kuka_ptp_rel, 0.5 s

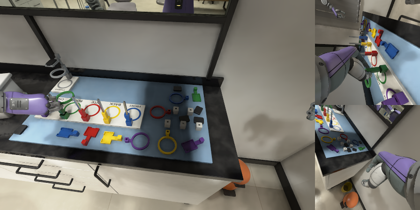R joints 49 110 -45 121 116 -42 -25, 345 -372 203, 0 0 -100, 84 54 0, 17, tips 15 24 124, 15 69 125, 7 43 74, -10 40 66. L joints -2 103 -26 98 6 35 7, 411 412 95, 71 0 -71, 0 100 0, 4, tips 14 -33 124, 16 -60 125, 6 -45 63, -10 -43 56. Torso joints 519. Base. Head 6 49. Camera 105 8 497, 65 7 -75, 10 -99 0

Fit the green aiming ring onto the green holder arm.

R: PTP_REL {A1 0.05, A2 0.07, A3 -0.19, A4 0.01, A5 0.10, A6 0.08, A7 -0.16}
L: PTP_REL {A1 4.77, A2 2.26, A3 -5.77, A4 2.02, A5 3.07, A6 0.24, A7 -2.25}
L: GRIP(13.6)
L: SET_thumb({thumb_x 0.7, thumb_y 7.4, thumb_z 0.3})
L: SET_index({index_x -0.1, index_y -8.3, index_z 0.4})
L: SET_middle({middle_x 0.1, middle_y 1.6, middle_z 3.5})
L: SET_ring({ring_x 0.0, ring_y 2.6, ring_z 5.0})
